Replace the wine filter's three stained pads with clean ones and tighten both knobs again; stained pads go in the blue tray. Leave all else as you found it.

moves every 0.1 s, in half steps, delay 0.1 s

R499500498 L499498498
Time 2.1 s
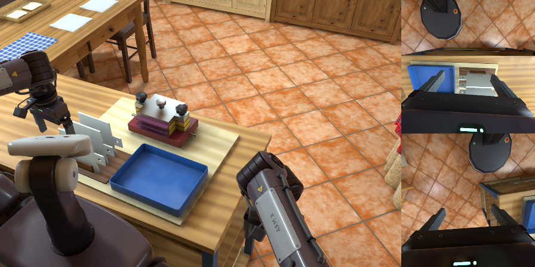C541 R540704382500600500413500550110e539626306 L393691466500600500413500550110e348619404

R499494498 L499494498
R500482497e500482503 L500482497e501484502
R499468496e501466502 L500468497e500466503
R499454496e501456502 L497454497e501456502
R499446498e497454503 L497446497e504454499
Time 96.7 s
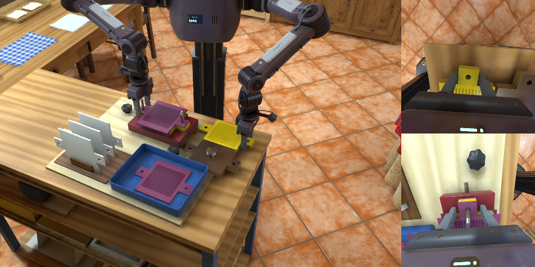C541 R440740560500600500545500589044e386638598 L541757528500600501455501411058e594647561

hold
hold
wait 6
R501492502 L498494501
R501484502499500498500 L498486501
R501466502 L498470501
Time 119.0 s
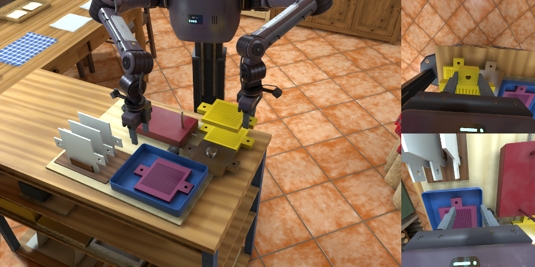C541 R445724509499600499545501589058e411633576 L540723517500600500455500411044e592628564

R466474592488500507500e425468563
R450486588483500511500e423486570
R438494586479500512500e420500579
R431498581476500512508e424508587
R432500572473500514500
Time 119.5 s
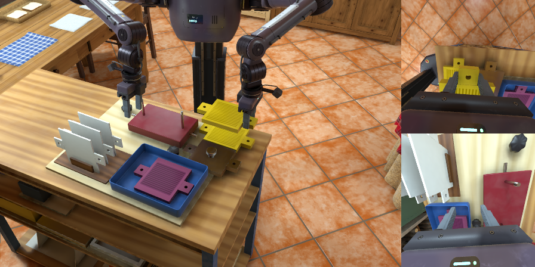C541 R433718532491598482545521587058e388629599 L540723517500600500455500411044e592628564

R435504560471500515500
R443510541471500515500
R449512523470500517500
R453516512468500518500
R454518506467498516500e471562567
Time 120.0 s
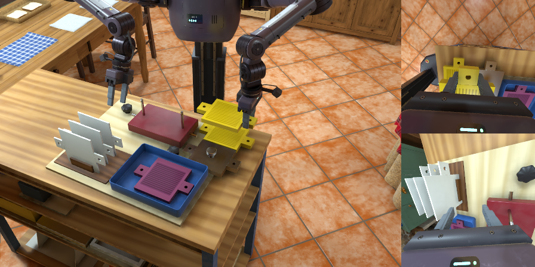C541 R416721544477586455539551577066e375639620 L540723517500600500455500411044e592628564

R454516503465498518500e471576582
R455514505467500516500e484568598
R464510506473500514500e494546592
R475506504480500511500e500532574
R483502501483500508500e504520556
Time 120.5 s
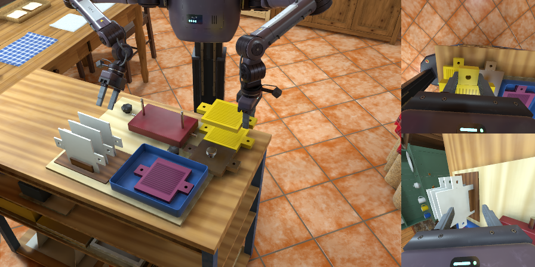C541 R405725545467567433530575559066e372655644 L540723517500600500455500411044e592628564

R481506502483500508500e505506545
R478506502483500508500e503498526
R474502503482500509500e501496502
R477504503482498509500
R480504503482498509500
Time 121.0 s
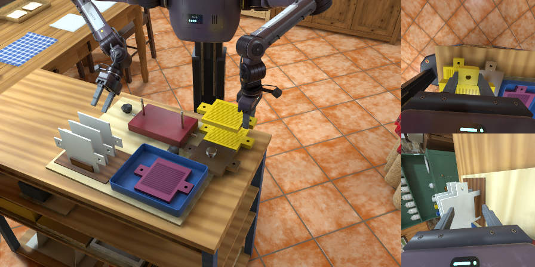C541 R398727545461554425524584548066e372656650 L540723517500600500455500411044e592629564

R474504500478500510500
R468508498473500514500
R465512495468500515500e502540426
R467516488465500518500e508558427
R472518484467502516500e514568435
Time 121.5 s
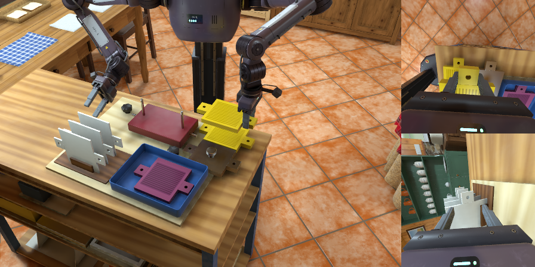C541 R390731544457530415513595527066e372664635 L540723517500600500455500411044e592629564

R479516483472502513500e518564452
R488512482478500510500e517556476
R490510485482500509500e517558505
R490510490485502507500e517554515
R488508494488502507500e514542512
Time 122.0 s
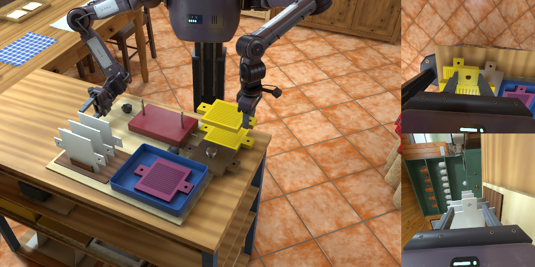C541 R385735539455505411502600504066e377680631 L540723517500600500455500411044e592628564

R493504498e509524505
hold
hold
hold
hold
R500496497
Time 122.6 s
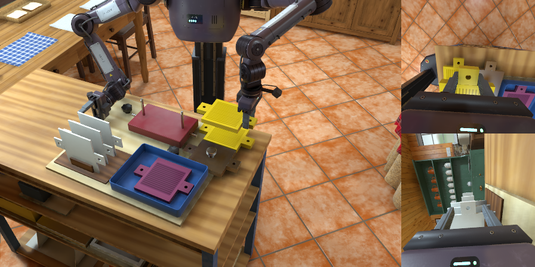C541 R383736538455500411500600500066e378682632 L540723517500600500455500411044e592628564

R498496491
R495498484e503506500
R491498479e504508502
R491498479
R492496481
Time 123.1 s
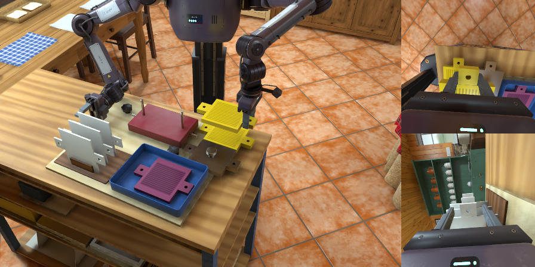C541 R381736534454500411500600500066e378683632 L540723517500600500455500411044e592628564

R496496485
R498498491
R500498497
hold
hold
